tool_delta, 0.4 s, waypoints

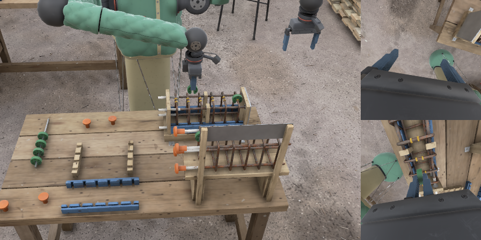R 65 914 1198, 0 100 0, 8 0 -100, 11. L 505 825 1356, 0 100 0, -99 0 -13, 110. Base. Camera 1154, 1 68 74, 100 -2 0

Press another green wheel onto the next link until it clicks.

R612501503500500500489 L500500500 B500500500
